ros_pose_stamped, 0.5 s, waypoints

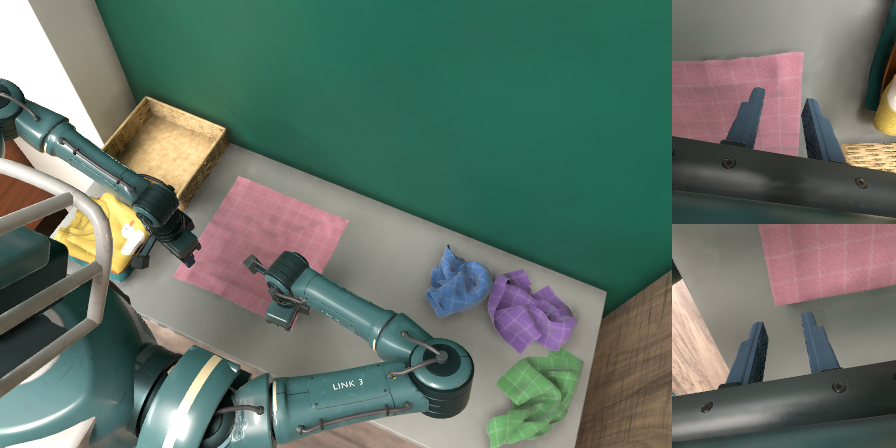R 314 -214 863, 4 2 -100, 100 2 4, 33. L 337 49 859, 2 -1 -100, 29 96 0, 37. Base. Camera -14 -397 1911, 46 15 -88, 39 -92 5
right_pose: {position: {x: 0.3145, y: -0.2136, z: 0.8628}, orientation: {x: 0.701, y: 0.713, z: 0.020, w: 0.006}}
right_gripper: {position: 0.0334}
left_pose: {position: {x: 0.3374, y: 0.0486, z: 0.8588}, orientation: {x: 0.146, y: 0.989, z: -0.001, w: 0.009}}
left_gripper: {position: 0.0370}
base: {forward: 0.0000, left: 0.0000, turn_left: 0.000}

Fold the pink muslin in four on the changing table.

right_pose: {position: {x: 0.3903, y: -0.2139, z: 0.8639}, orientation: {x: 0.701, y: 0.713, z: 0.004, w: 0.006}}
right_gripper: {position: 0.0364}
left_pose: {position: {x: 0.3995, y: 0.0514, z: 0.8646}, orientation: {x: 0.421, y: 0.907, z: -0.001, w: 0.003}}
base: {forward: 0.0000, left: -0.0001, turn_left: 0.000}
